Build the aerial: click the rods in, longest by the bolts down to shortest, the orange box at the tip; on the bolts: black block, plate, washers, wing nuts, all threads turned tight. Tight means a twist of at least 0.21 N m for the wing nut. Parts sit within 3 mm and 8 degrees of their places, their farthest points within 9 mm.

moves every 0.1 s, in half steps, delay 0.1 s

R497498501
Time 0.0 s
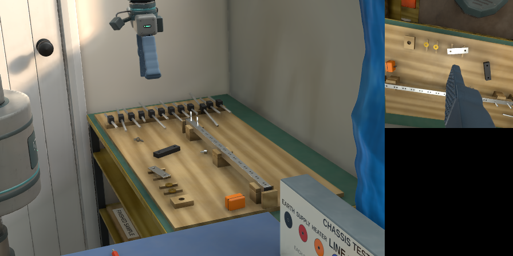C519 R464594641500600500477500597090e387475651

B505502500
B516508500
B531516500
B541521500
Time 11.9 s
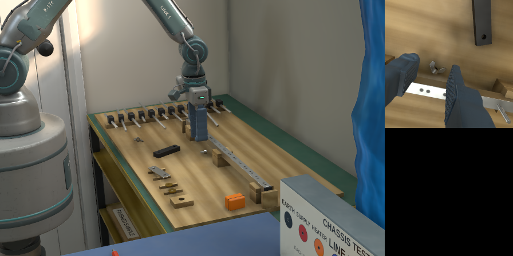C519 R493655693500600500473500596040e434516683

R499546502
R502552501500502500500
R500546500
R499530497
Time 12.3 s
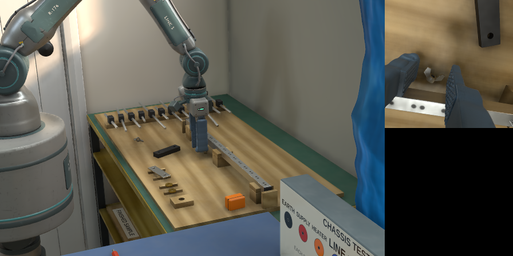C519 R493664693500600500476500597040e438521684

R499512497
hold
R499504497500500500486
hold
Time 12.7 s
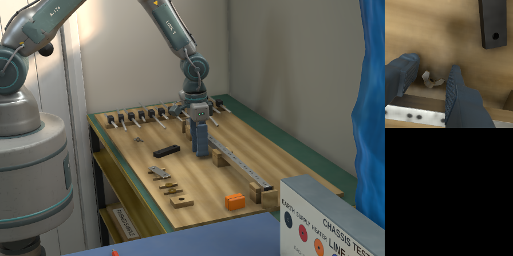C519 R493666693500600500476500597040e441524684

hold
hold
hold
hold
R499504497498500499495
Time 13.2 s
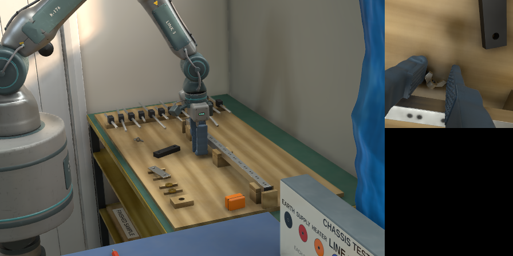C519 R493666693500600500476500597030e441524684

hold
hold
hold
R494492498
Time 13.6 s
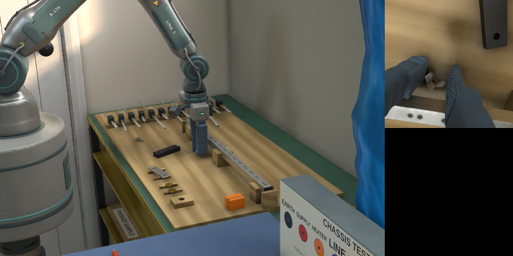C519 R493666693501600499476501597030e441524684

R487480501
R472468510
R460464521500498500500
R469474518
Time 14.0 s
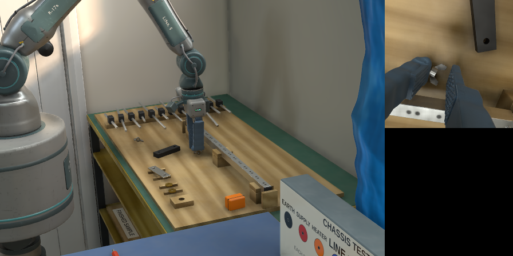C519 R490663694501600499476501597025e438521685

R486488507
hold
hold
R502496497503504499500
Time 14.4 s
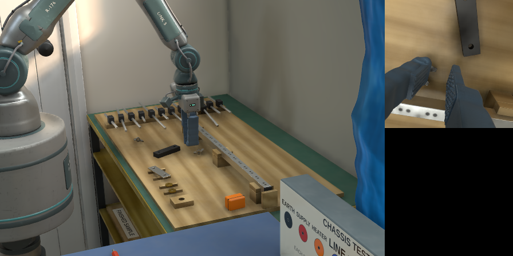C519 R487660696501600499475501597025e434518686

R506496494507510500500
R513496492513516502500
R517498489519522503500
R518496488519524503500
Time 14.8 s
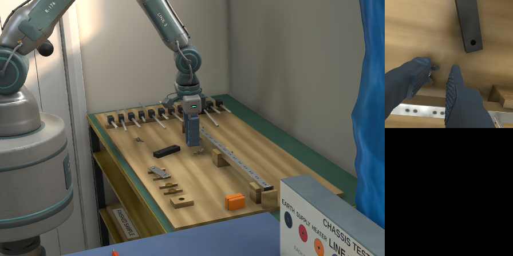C519 R489660695500600506482495598025e435518683

R516496487519524503500
R513496492515518503500
R509498494511512502500
R504498498504506501500
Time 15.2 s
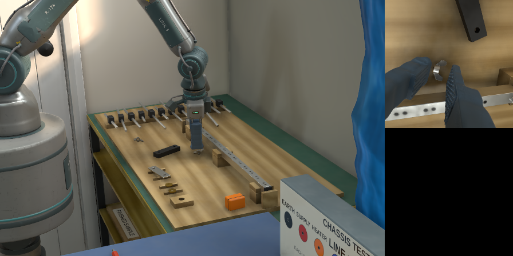C519 R493660692499598518497482598025e437519677

hold
hold
hold
R498508503506502499500
R499520504507502500500
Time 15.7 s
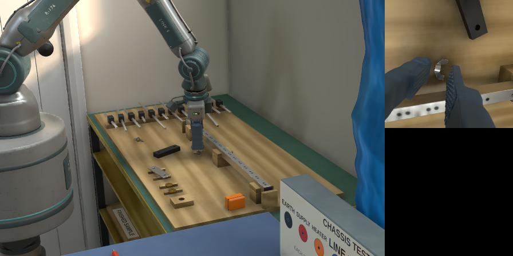C519 R493660692500598519499481598025e438520676

R499526502506502499500
R500524500503500499487
R498514499
R498508499
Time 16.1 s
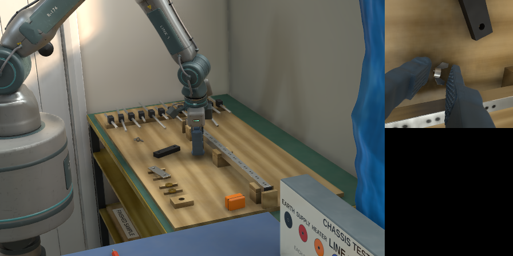C519 R493665693500597523500477597025e441523676

hold
R497504498
hold
hold
